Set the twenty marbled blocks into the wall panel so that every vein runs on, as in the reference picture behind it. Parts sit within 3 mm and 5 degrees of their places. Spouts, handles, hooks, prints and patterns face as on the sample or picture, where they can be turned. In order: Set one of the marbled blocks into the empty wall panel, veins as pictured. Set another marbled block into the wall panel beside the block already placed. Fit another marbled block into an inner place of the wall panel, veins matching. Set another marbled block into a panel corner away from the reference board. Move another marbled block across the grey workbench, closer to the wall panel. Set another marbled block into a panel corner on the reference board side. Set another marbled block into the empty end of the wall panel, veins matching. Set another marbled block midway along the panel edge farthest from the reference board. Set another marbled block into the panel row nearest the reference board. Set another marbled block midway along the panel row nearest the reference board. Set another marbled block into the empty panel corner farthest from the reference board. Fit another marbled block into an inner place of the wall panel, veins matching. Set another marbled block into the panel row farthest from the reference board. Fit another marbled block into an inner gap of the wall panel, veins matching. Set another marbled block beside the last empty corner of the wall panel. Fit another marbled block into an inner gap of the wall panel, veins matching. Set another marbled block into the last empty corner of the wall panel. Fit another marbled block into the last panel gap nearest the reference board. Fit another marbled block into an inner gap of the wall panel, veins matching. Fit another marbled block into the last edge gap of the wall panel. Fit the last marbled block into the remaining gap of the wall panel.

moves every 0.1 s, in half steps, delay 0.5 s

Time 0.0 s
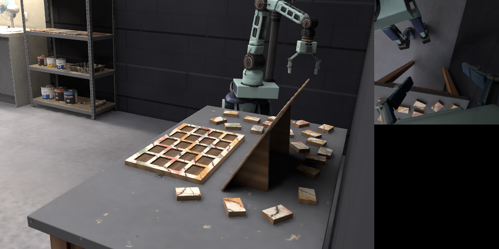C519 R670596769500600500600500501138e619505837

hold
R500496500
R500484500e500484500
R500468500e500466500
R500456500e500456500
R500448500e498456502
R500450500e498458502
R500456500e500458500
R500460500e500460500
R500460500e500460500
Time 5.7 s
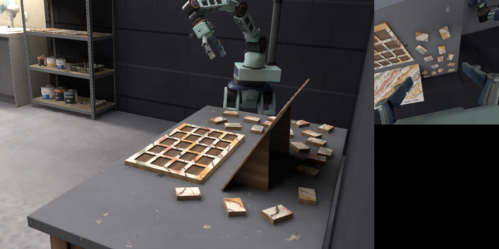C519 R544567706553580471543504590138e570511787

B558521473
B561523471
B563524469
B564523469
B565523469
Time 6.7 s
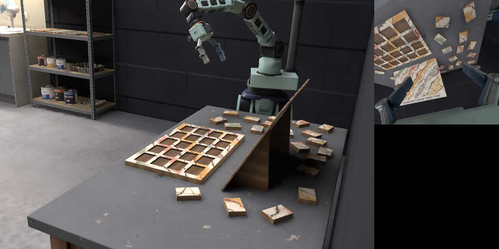C519 R537567668547580462558504582138e576511743

B534513484
B526510487
B517506491
B507503496
hold
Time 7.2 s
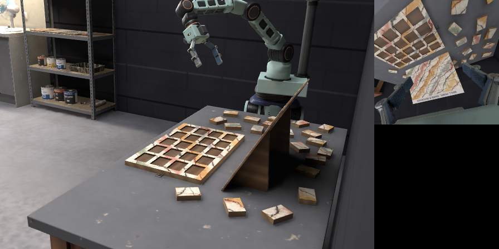C519 R529567646543580458566504575138e576511716

hold
hold
hold
hold
R505502502501502502460
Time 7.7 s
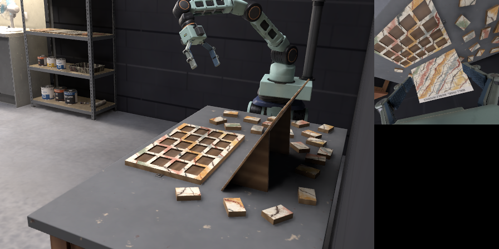C519 R525567637541580456569504572138e575512706

R513504502504506503460
R531508508507516505460
R553516515512528510460
R576526524518538513460
R590534530524544515462
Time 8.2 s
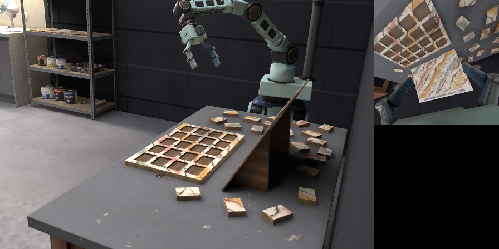C519 R525567637541580456569504572138e575511706

R598546532527550513500
R606558535531554511500
R609572536533554507500
R608584534533554503500
R610606533531556499500
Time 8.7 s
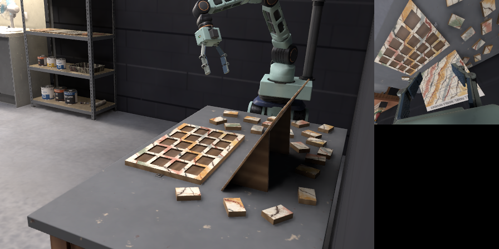C519 R539572641524587457584504554083e594495709

R611628532532556497500
R600640531529550494500
R584642526524544494500
R559620519517532493500
R536594513509518495500e503540428
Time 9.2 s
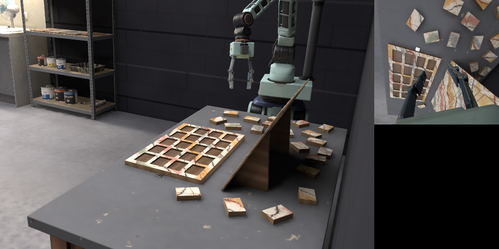C519 R565588650501597474599502512067e622481720

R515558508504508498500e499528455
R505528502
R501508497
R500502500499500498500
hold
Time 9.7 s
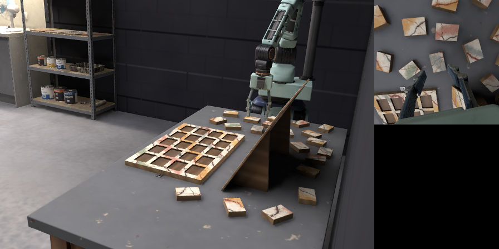C519 R590626657499600499595500469067e628488702

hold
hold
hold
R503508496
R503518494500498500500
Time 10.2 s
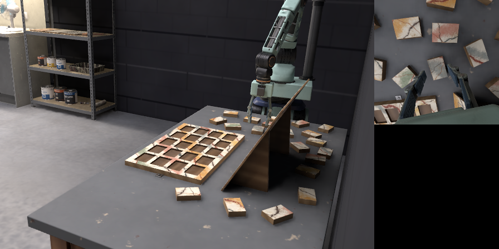C519 R591632658500600500594500467067e627492696

R503526494
R503528494
R503524496
R502516499
hold
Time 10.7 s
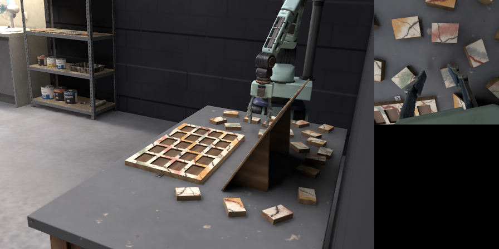C519 R591633657500600500595500467067e627493695

R496514500501500502477
hold
hold
hold
hold
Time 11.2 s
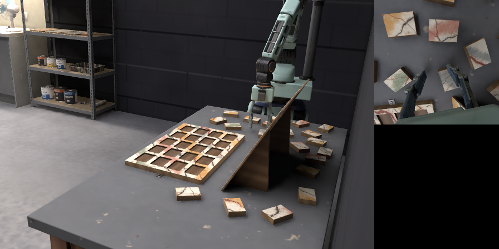C519 R592637656501600499595499468067e625495692

hold
R502506504
R502500504
R502492504
R501474502
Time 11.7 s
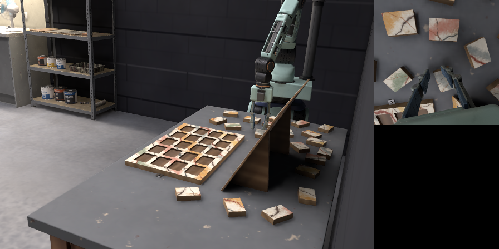C519 R592638656502600499595498468042e624495692

R496458500
R489462497
hold
R497498499
R500500500500500500523
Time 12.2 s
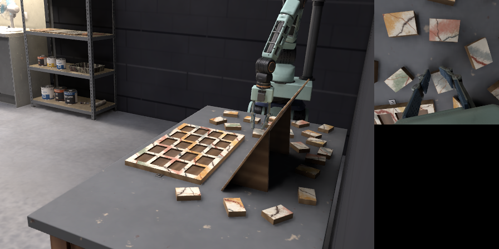C519 R592637657500600500595499468043e625495692

R500496496
R499490489500498500500
R500488473500494500500
R500490457500490500500
R499502455501490502500
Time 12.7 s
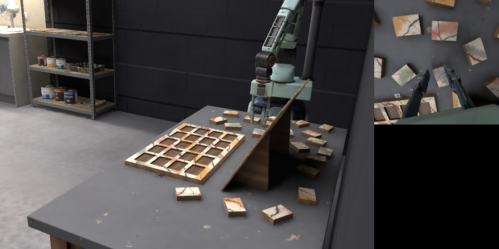C519 R590631656500600500595500468045e627492696

R499512467500494500500
R499516480500498500500
R498514492
R502508499
hold
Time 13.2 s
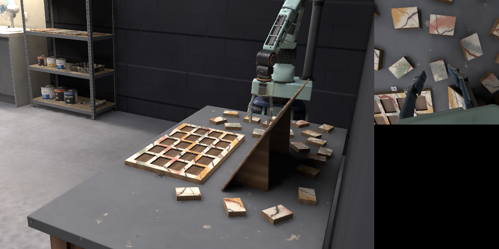C519 R590629649500600500596500473068e627493695

R500500500
hold
hold
R501508502
R499518503
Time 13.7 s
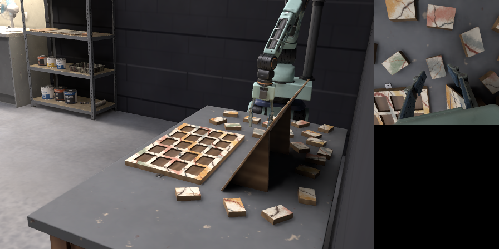C519 R590632646500600500597500475068e627496690

R499528503
R501530502
R501524502
R501516502
hold
R500502500499500498477
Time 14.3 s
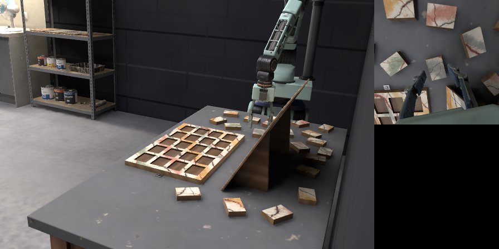C519 R590634646500600500597500475068e626497689

R500500500
hold
hold
hold
hold
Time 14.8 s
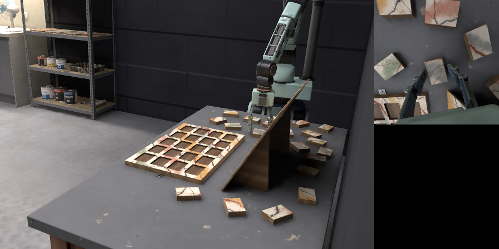C519 R590639646500600500597500475068e625500687

hold
R500494500
R500486500
R498470501
R496458500
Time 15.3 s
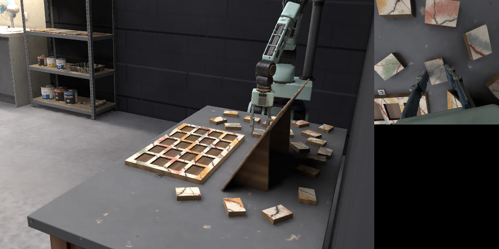C519 R590639646501600500597499475050e624500687

R480454497501502502500
R459460494503504501500
R426470491502506499500
R395480489500508500500
R369488487500510500500e441534474
R358494486500512500500e432546470
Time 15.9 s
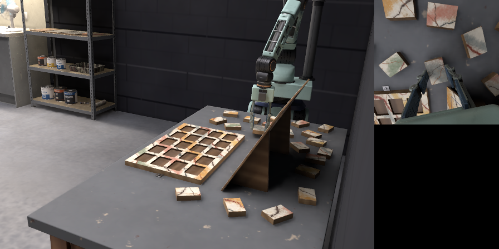C519 R590633647501600499597499475050e626497690

R355500485498512501500e424554472
R356502487499512503500
R369508487499512503500
R383512487499510503500
R414516491496508502500
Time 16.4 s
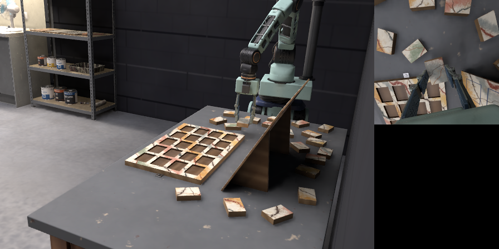C519 R568626644501600501595500469050e617500688

R445516495
R473514496499502503500
R491512496
R499508498
R502504499
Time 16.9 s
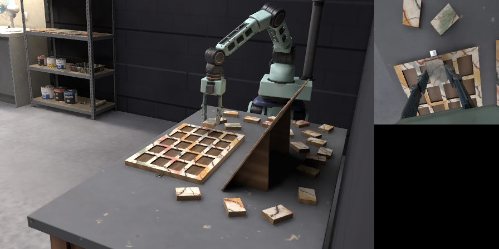C519 R531627640501600501591500458050e595517682

hold
hold
hold
hold
hold
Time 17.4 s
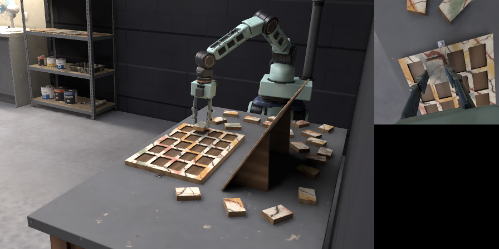C519 R523631639500600500590500456050e590523681

R501504502
R501508502
R501512502499500498500
R500514500
R500514500
R500512500
R500510500
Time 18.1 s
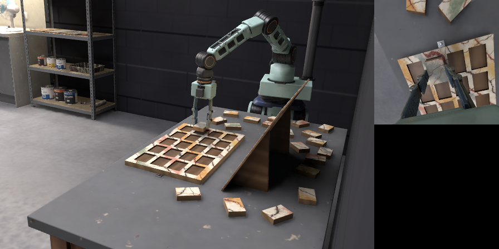C519 R523631639500600500590500456050e590523681

R500510500
R500508500
R500506500
hold
hold
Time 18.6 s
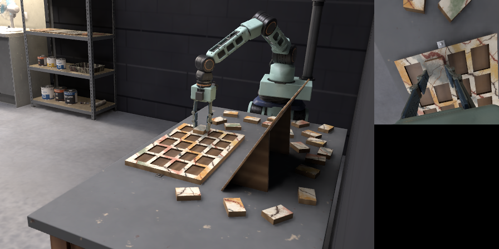C519 R524635639501600500590499456050e589525681

R500502500502500499510
R500500500502500499508
R500496500
R500488500
R500474500
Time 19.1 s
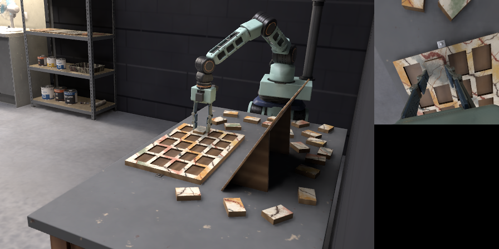C519 R524636639501600500590499456050e588525681

R502462499500500500533
R512460501
R526464502
R554470504500502500500
R582480507500504500500e564446503
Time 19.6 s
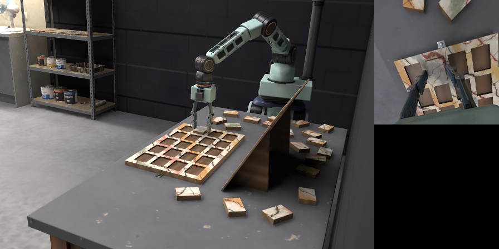C519 R524634639501600500590499456058e588525681

R611488505500506500500
R624494505500508500500
R636498506502508499500
R637498503502506499500
R635498500502506499500
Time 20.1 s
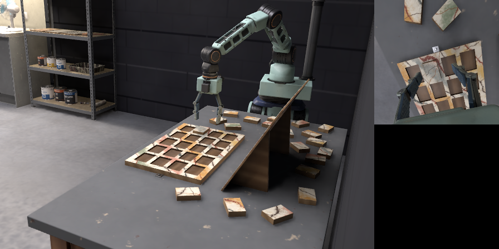C519 R532625640501600500590499455091e594517683

R636500497502506499500
R637500494502506499500
R637500490500506500500
R633500483499506498500e572488517
R633500478501506497500
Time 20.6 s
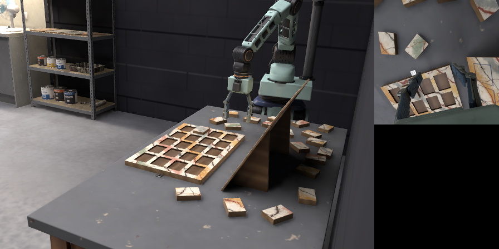C519 R567624641500600500587500450091e616501686

R635502473502506499500
R630504468500506500500
R626510461499506498500
R624518456499504498500
R607524455500504500500
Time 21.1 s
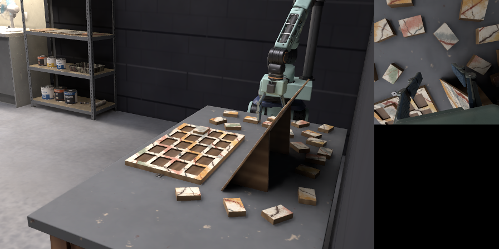C519 R604624639500600500583500445091e636494692

R590528460499504498500
R559526471
R532520483
R514512493
R503508496
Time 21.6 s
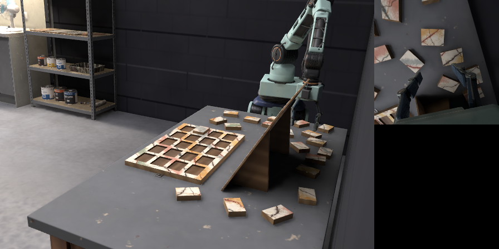C519 R638627629500600500580501441091e654497692

hold
R498500501
hold
hold
hold
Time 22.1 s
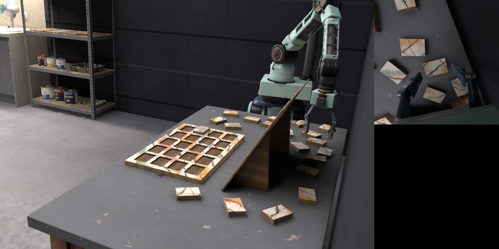C519 R650632624500600500579500439091e661504688

R499508503501502502500
R501518506
R501526506500502500500
R501530506
R502526504e511512490
R503516501e511510494
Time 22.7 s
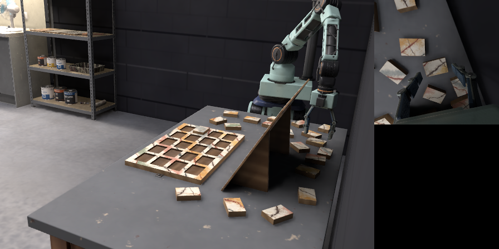C519 R650632624500600500579500439091e660504688

R500508500e504504498
R497502499500500500477e500502500
hold
hold
hold
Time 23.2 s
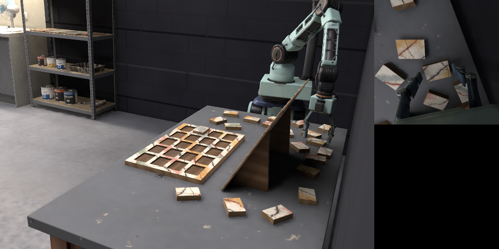C519 R650639625500600500579500438091e662506685

hold
hold
R500498500
R500490500
R500478500
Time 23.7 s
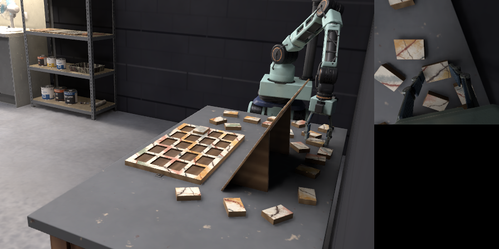C519 R650640625500600500579500438074e662507685

R500454500
R496434502
R482430509499494503500
R463438515499486503500
R430450521496474502500
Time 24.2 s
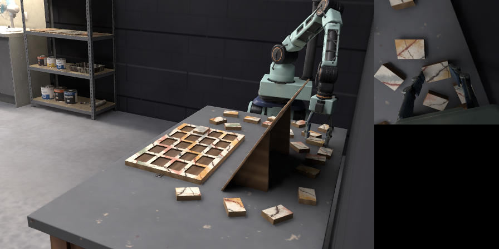C519 R650638625500600500579500438073e662507685

R399464528495462503500
R378480530495452503500
R367490526496446502500
R359498519498440501500
R358500513498438501500
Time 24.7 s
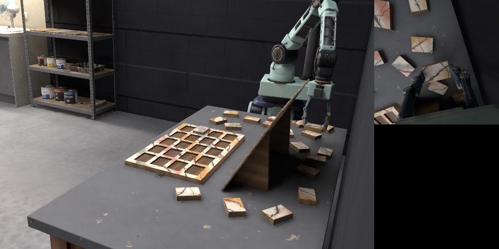C519 R644622627499600498583500444073e659498694

R358500509498436501500e420508485
R358500504499432503500
R358500500501428502500
R359502497503426501500
R357504493504424503500
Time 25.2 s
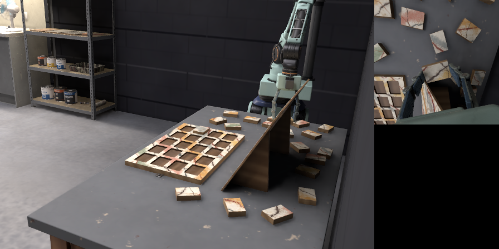C519 R613618633500600494599499484073e639490698

R359508493503424505500
R368516494503430505500
R385526495504442507500e434558478
R414538495503458505500e452554478
R448542496500476504500
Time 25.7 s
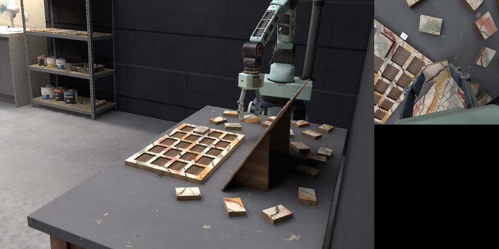C519 R571618634504600496585499553073e615496693

R476538497500488504500
R493532499
R502520499
R502510499
hold
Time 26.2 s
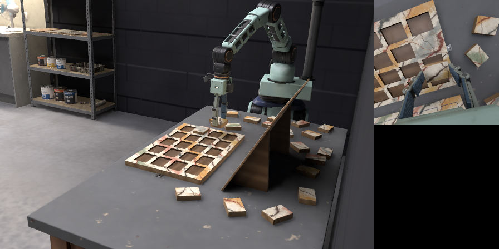C519 R541625632502600500546499589073e594512687

hold
hold
hold
hold
R500504500497500499500
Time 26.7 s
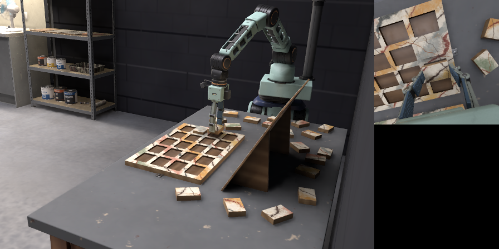C519 R539631632500600500543500590073e591516685

R499508503
R499512503
R501514502
R500514500
R500512500
R500512500
R500512500
R500508500
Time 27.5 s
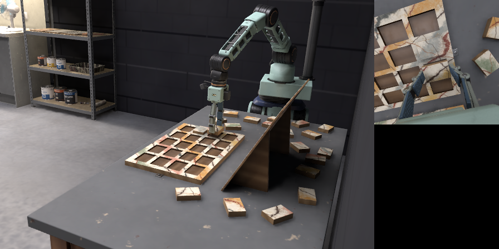C519 R539632632500600499543501590073e590516686

R500504500
hold
hold
R500502500500500500510
R500500500500500500508
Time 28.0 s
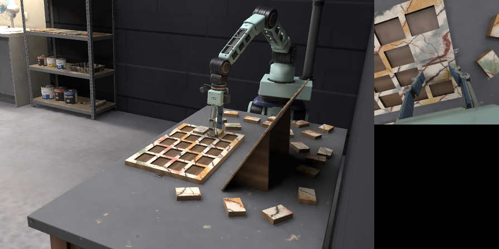C519 R539636632500600499543500590073e590518685

R500498500
R500494500
R500484500
R501476502
R508474507
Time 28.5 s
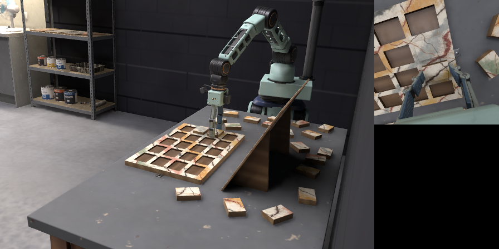C519 R539636632500600499544501590073e590518685

R521476514
R546480528500502500500
R571486542
R598492550
R616496550502502499500
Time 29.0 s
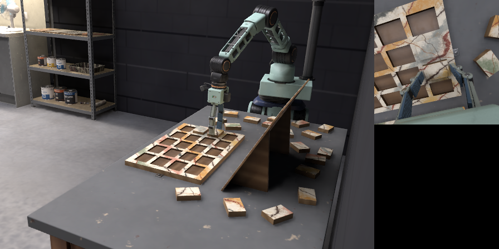C519 R539633632500600499543501590082e590516686

R628498542
R633498530
R634500516e571468515
R635500504502502499500e572476508
R635500491e566484502
